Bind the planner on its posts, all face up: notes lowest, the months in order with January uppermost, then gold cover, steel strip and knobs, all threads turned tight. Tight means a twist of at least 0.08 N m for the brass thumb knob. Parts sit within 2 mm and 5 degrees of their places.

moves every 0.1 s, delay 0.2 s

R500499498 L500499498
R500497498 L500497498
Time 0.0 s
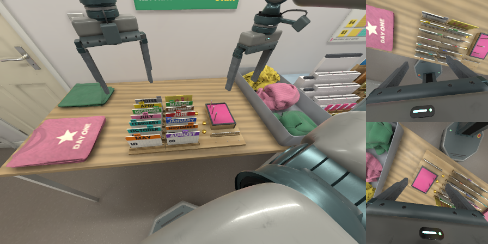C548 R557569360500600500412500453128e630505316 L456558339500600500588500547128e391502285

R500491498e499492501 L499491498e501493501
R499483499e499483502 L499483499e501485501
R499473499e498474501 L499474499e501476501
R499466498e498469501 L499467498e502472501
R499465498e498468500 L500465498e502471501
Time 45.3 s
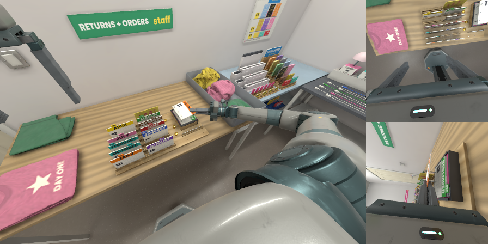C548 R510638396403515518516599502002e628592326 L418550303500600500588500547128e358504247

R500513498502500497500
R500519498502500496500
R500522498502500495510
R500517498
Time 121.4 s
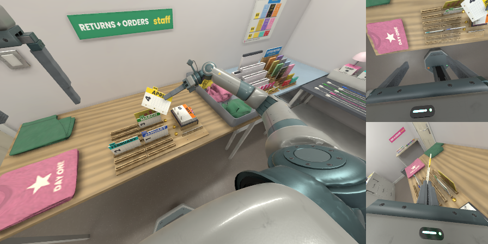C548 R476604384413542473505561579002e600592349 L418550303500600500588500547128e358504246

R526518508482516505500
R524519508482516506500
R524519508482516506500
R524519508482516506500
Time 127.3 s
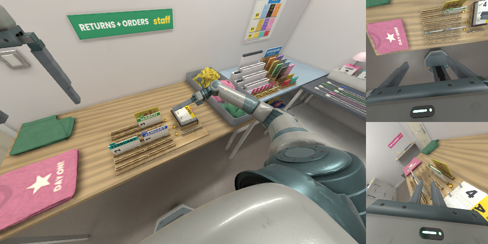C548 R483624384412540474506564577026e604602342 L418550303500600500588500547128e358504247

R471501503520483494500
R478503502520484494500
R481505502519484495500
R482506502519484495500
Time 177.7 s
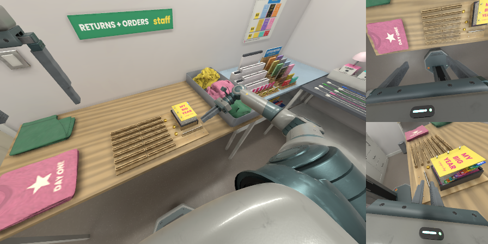C548 R529644380425557468486534593019e622602327 L418550303500600500588500547128e358504247

R498507498518483494500
R499508498518483494500
R499508499518484494500
R498512498516486494500
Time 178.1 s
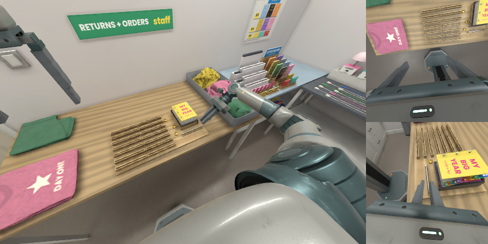C548 R529647379435569468471516594019e620601329 L418550303500600500588500547128e358504247

R497515498513488495500
R497523498509492497500
R497527498
R498525498
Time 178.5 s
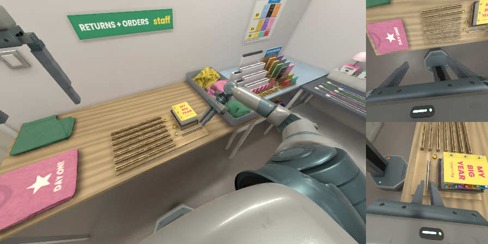C548 R528651379444577471457502590019e618600331 L418550303500600500588500547128e358504247

R499518498
hold
hold
R499500499
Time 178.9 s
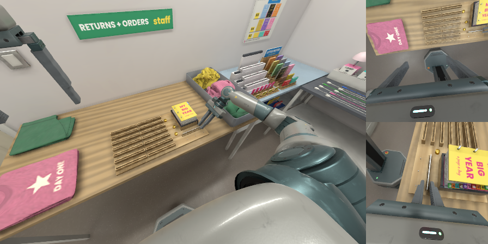C548 R528659379445579472455500589019e617604330 L418550303500600500588500547128e358504247

R499499499500500500481
hold
hold
hold
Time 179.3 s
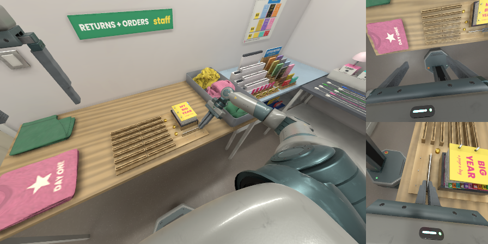C548 R527659379445579472455500589002e616604330 L418550303500600500588500547128e358504247

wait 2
R501492497
R501482497
R500466497498501500500
R500455497495503501500
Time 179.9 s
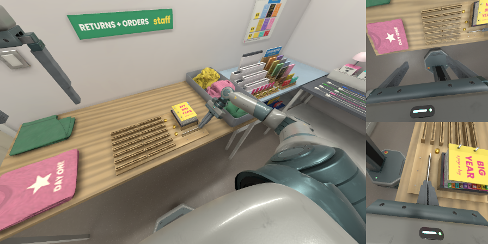C548 R527659379445579472455500589002e616604330 L418550303500600500588500547128e358504246

R499453498491507502500
R498459498487511504500
R497466498483514505500
R496472498481516505500e500502499
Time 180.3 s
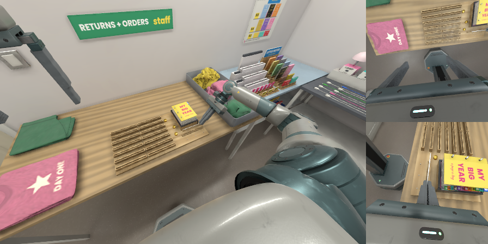C548 R527648379444577471457503590002e618599332 L418550303500600500588500547128e358504247

R494477498480516505500
R492483497480516505500
R490487498480516506500
R489489498481517506500
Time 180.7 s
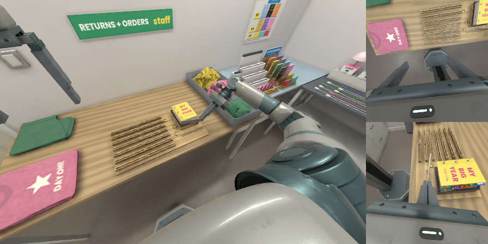C548 R526638378435568467472520594002e619598331 L418550303500600500588500547128e358504247

R488490498481517506500
R488491498481517505500
R489491499480516505500
R489491499480516505500
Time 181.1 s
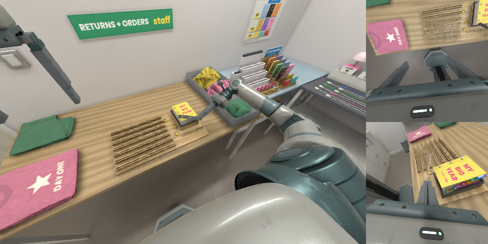C548 R523634378423555466490541591002e620601329 L418550303500600500588500547128e358504247

R489491500480516506500
R488491500481517506500
R486493501481517506500
R485494501481517505500
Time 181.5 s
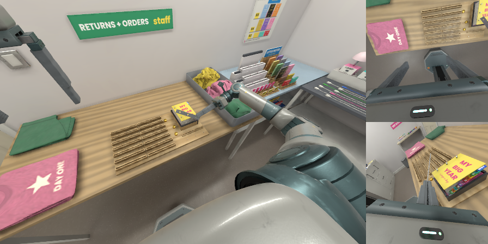C548 R519632378416545469501558581002e621602327 L418550303500600500588500547128e358504247

R483495503480516505500
R483496503480516505500
R483497504480516506500
R483498504481517506500
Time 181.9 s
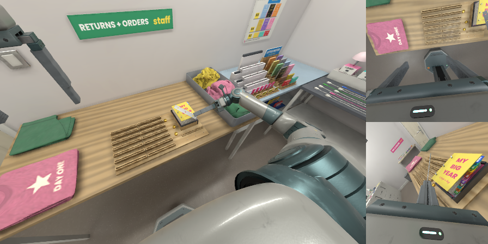C548 R515630379409534477511574566002e623605323 L418550303500600500588500547128e358504247

R483498504481517506500
R483498504481517505500
R483498504481517505500
R484498505481516505500
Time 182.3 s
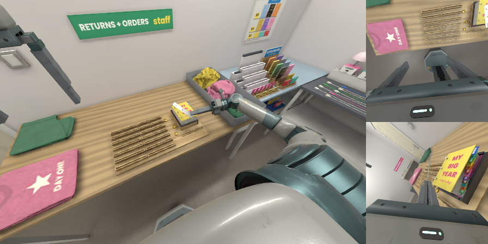C548 R509630381404524488516588545002e624608319 L418550303500600500588500547128e358504247

R484498504480516506500
R484498504480516506500
R485499504481516505500
R486500504482516505500
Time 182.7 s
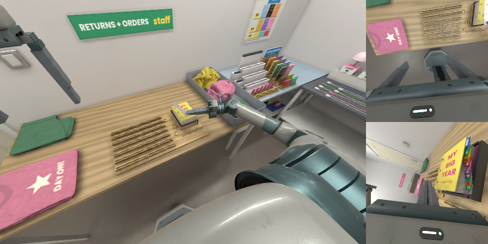C548 R504630383402518502517596522002e624610316 L418550303500600500588500547128e358504247

R489505503486512504500
R492511502491508503500
R496512501496504501500
R498512500498502500500
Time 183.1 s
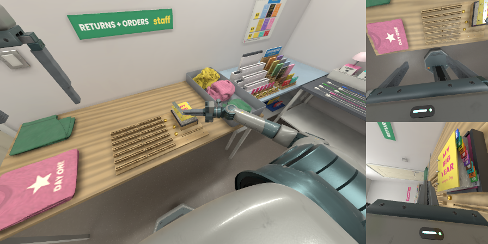C548 R500630384402514516514599499002e625610314 L418550303500600500588500547128e358504247

hold
R500504498
R500500498
hold
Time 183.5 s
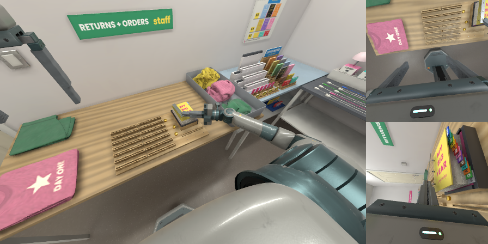C548 R498634385403514519513599494002e624613313 L418550303500600500588500547128e358504247

hold
R499499499
R499500499501500500500
R499501499
R499503499
R500506499
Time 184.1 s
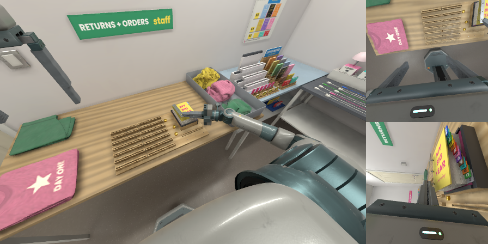C548 R498635385403514519513599494002e624613313 L418550303500600500588500547128e358504247

R500507499
R500506499
hold
hold
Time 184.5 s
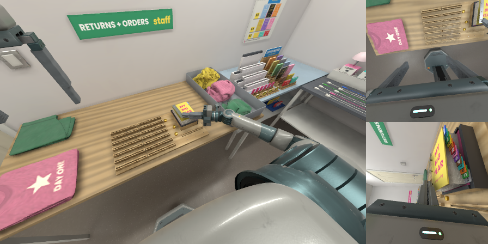C548 R498637385403514519513599494002e623615312 L418550303500600500588500547128e358504247

hold
hold
R500499498500500500510
hold
hold
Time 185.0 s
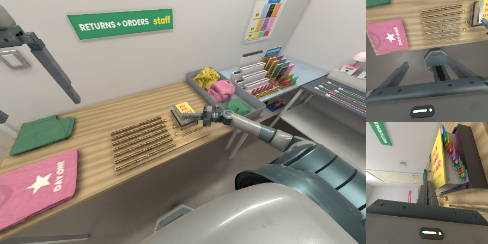C548 R498638385403514519513599494002e623615312 L418550303500600500588500547128e358504247

hold
R501499496
R504499491
R509498484
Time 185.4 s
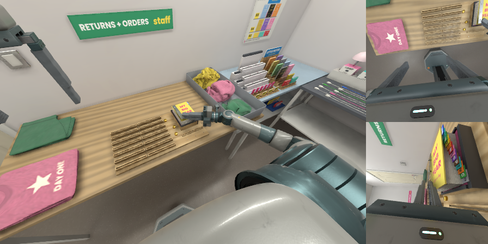C548 R498638385403514519513599494012e623615312 L418550303500600500588500547128e358504247

R514498477
R515498474502498499503
R513496474504495496500
R507496478507490493504
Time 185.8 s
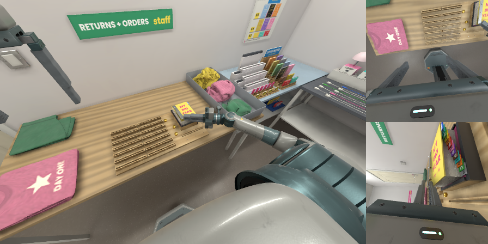C548 R501637380403514519513599494013e626614309 L418550303500600500588500547128e358504247

R502493483510486490500
R498493487512483488503
R497492488513482487500
R497492489514482486504
